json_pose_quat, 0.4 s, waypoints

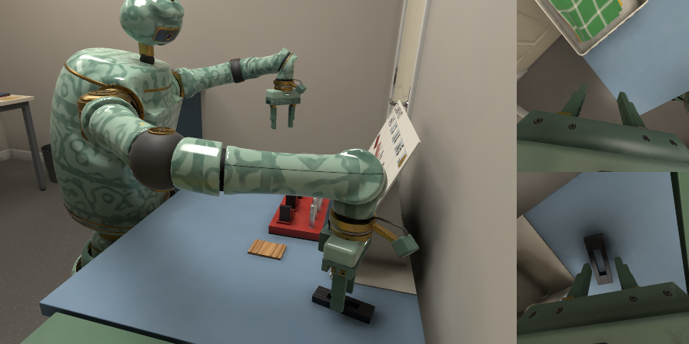R 598 -499 31, 0 1 -100, -48 -88 -1, 43. L 514 236 144, 0 -1 -100, -90 -44 0, 55. Base. Camera 467 -986 430, -2 93 -36, 100 3 2
{"right": {"position": [0.598, -0.499, 0.031], "rotation": [0.003, -0.969, 0.246, 0.001], "gripper": 0.043}, "left": {"position": [0.514, 0.236, 0.144], "rotation": [0.001, 0.849, -0.529, 0.003], "gripper": 0.055}, "base": [0.000, 0.000, 0.000]}

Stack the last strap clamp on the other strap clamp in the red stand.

{"right": {"position": [0.601, -0.498, 0.017], "rotation": [0.003, -0.969, 0.246, -0.002]}}
